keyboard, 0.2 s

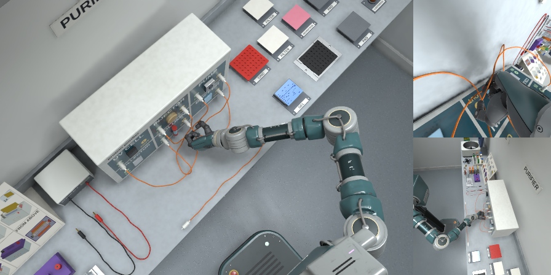R -40 1415 441, -52 38 76, -57 51 -65, 10, tips 17 29 107, 18 65 107, 6 43 74, -10 41 65, -21 39 59. Base. Camera 1483, 1 96 28, 100 -1 0

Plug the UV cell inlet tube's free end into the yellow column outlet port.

> d7 r2 s7 i11 q4 j1 x1
